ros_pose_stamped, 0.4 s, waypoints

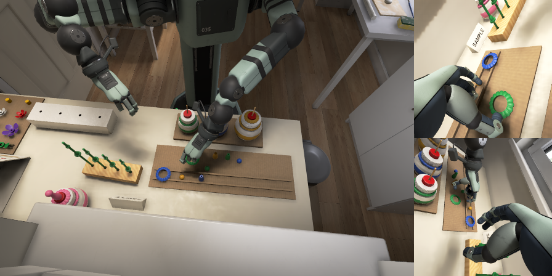R 391 -349 959, 1 1 -100, 86 51 1, 45, tips 12 11 105, 20 68 105, 5 68 105, -8 34 55. L 521 -189 803, -11 -7 -99, -61 79 1, 40, tips 13 -4 97, 13 -75 98, 5 -36 62, -8 -34 55. Base. Camera 817 -226 1478, -45 14 -88, 25 97 2
right_pose: {position: {x: 0.3910, y: -0.3490, z: 0.9594}, orientation: {x: 0.494, y: 0.869, z: 0.006, w: 0.002}}
right_gripper: {position: 0.0448}
right_thumb: {thumb_x: 0.0122, thumb_y: 0.0106, thumb_z: 0.1047}
right_index: {index_x: 0.0201, index_y: 0.0679, index_z: 0.1052}
right_middle: {middle_x: 0.0051, middle_y: 0.0680, middle_z: 0.1054}
right_ring: {ring_x: -0.0085, ring_y: 0.0338, ring_z: 0.0551}
left_pose: {position: {x: 0.5215, y: -0.1887, z: 0.8033}, orientation: {x: 0.321, y: -0.945, z: 0.017, w: 0.065}}
left_gripper: {position: 0.0395}
left_thumb: {thumb_x: 0.0129, thumb_y: -0.0038, thumb_z: 0.0969}
left_index: {index_x: 0.0132, index_y: -0.0754, index_z: 0.0979}
left_middle: {middle_x: 0.0051, middle_y: -0.0364, middle_z: 0.0623}
left_ring: {ring_x: -0.0083, ring_y: -0.0339, ring_z: 0.0552}
base: {forward: 0.0000, left: 0.0000, turn_left: 0.000}

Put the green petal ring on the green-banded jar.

right_pose: {position: {x: 0.3910, y: -0.3483, z: 0.9596}, orientation: {x: 0.494, y: 0.870, z: 0.006, w: 0.002}}
right_gripper: {position: 0.0452}
right_thumb: {thumb_x: 0.0124, thumb_y: 0.0104, thumb_z: 0.1047}
right_index: {index_x: 0.0201, index_y: 0.0681, index_z: 0.1053}
right_middle: {middle_x: 0.0048, middle_y: 0.0685, middle_z: 0.1054}
right_ring: {ring_x: -0.0084, ring_y: 0.0338, ring_z: 0.0552}
left_pose: {position: {x: 0.5215, y: -0.1870, z: 0.7614}, orientation: {x: 0.324, y: -0.944, z: 0.024, w: 0.062}}
left_gripper: {position: 0.0391}
left_thumb: {thumb_x: 0.0129, thumb_y: -0.0048, thumb_z: 0.0958}
left_index: {index_x: 0.0132, index_y: -0.0744, index_z: 0.0969}
left_middle: {middle_x: 0.0052, middle_y: -0.0364, middle_z: 0.0619}
left_ring: {ring_x: -0.0082, ring_y: -0.0340, ring_z: 0.0554}
